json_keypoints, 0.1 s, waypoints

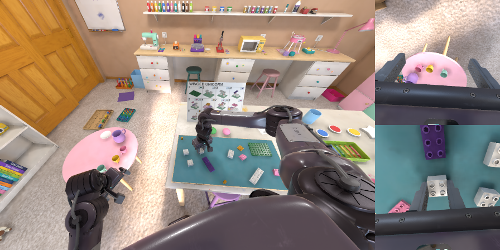R 476 -265 31, 0 0 -100, -5 100 0, 30. L 395 186 157, 27 -3 -96, -56 81 -18, 110. Base. Head -22 48. Camera 128 -31 731, 62 -25 -75, -38 -93 0
{"right": {"points": [476.2, -264.9, 151.5, 477.0, -290.2, 31.5, 474.4, -239.8, 31.5]}, "left": {"points": [362.3, 189.4, 272.7, 359.0, 238.4, 145.3, 431.2, 133.0, 169.3]}, "base": [0.0, 0.0, 0.000], "head": [-0.386, 0.838]}

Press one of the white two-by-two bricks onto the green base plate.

{"right": {"points": [470.6, -280.9, 176.7, 470.7, -290.8, 56.7, 469.7, -270.8, 56.8]}, "left": {"points": [362.0, 190.0, 272.8, 359.0, 239.3, 145.6, 430.3, 133.2, 169.3]}, "base": [0.3, -0.3, 0.000], "head": [-0.388, 0.839]}
